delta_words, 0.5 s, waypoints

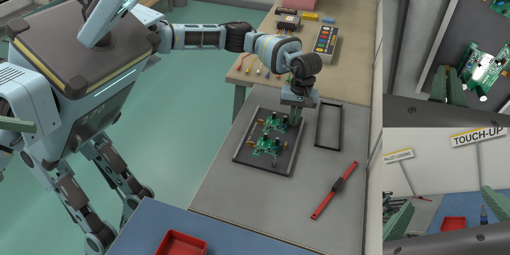R -297 417 469, 99 7 -12, -12 1 -99, 110. L 348 746 990, -1 100 0, -98 0 20, 5. Camera 1624, 0 62 79, 100 -1 0

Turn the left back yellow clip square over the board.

R left 1 tipaway 0 L right 4 away 2 tipaway 1 ccw 59 close 4
